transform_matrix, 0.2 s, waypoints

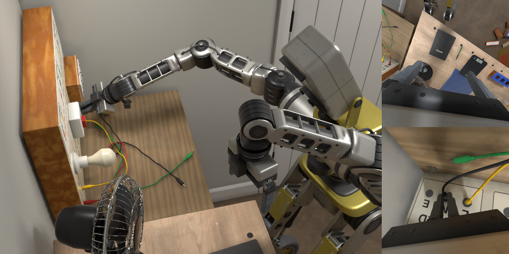R 557 -671 84, 64 -49 -59, 27 86 -42, 10. L 437 162 472, 0 0 -100, 0 100 0, 110. Base. Camera 870 705 1367, -33 -61 -72, -87 50 -2
right matrix: -0.719 0.269 0.641 0.557 -0.113 0.865 -0.489 -0.671 -0.686 -0.424 -0.591 0.084; gripper: 0.010
left matrix: -1.000 -0.002 0.002 0.437 -0.002 1.000 -0.001 0.162 -0.002 -0.001 -1.000 0.472; gripper: 0.110
base: 0.000 0.000 0.000

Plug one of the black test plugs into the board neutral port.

right matrix: -0.718 0.269 0.642 0.568 -0.114 0.865 -0.489 -0.674 -0.687 -0.425 -0.590 0.084; gripper: 0.000
left matrix: -1.000 -0.002 0.001 0.437 -0.002 1.000 -0.001 0.162 -0.001 -0.001 -1.000 0.472
